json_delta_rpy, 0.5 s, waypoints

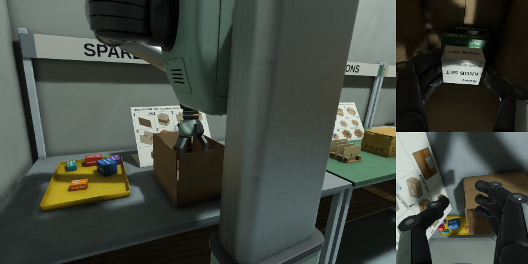R 473 -215 1094, 1 19 -98, -100 1 -1, 40, tips 0 -29 145, 23 28 147, 0 28 147, -23 28 147. L 285 -20 953, -16 0 -99, 2 -100 0, 53, tips 0 36 144, 23 -34 147, 0 -34 147, -23 -34 147. Base. Camera -376 304 1247, 86 -45 -25, -45 -89 3

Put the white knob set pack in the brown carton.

{"right": {"position": {"x": -0.8, "y": 0.2, "z": 0.3}, "thumb": {"thumb_x": 0.0, "thumb_y": -0.2, "thumb_z": 0.0}, "index": {"index_x": 0.0, "index_y": 0.1, "index_z": -0.1}, "middle": {"middle_x": 0.0, "middle_y": 0.1, "middle_z": -0.1}, "ring": {"ring_x": 0.0, "ring_y": 0.1, "ring_z": -0.1}}, "left": {"position": {"x": 0.3, "y": 0.1, "z": -44.4}, "rotation": {"roll": -0.2, "pitch": -0.3, "yaw": 0.0}, "grip": 0.30, "thumb": {"thumb_x": 0.0, "thumb_y": -31.2, "thumb_z": -9.6}, "index": {"index_x": 0.0, "index_y": 18.5, "index_z": -3.9}, "middle": {"middle_x": 0.0, "middle_y": 18.5, "middle_z": -3.9}, "ring": {"ring_x": 0.0, "ring_y": 18.5, "ring_z": -3.9}}, "base": {"forward": 0.1, "left": 0.1, "turn_left": 0.0}}
